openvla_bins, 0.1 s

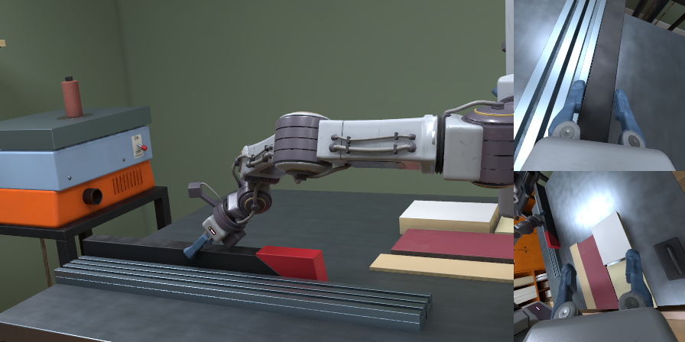R 538 -161 1387, -61 75 24, 56 20 80, 72. L -114 150 1261, -62 61 49, 45 -24 86, 39. Base. Camera 468, -9 -97 -21

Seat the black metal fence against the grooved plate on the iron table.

128 128 128 128 128 128 255 128 128 128 128 128 128 210 128 128 128
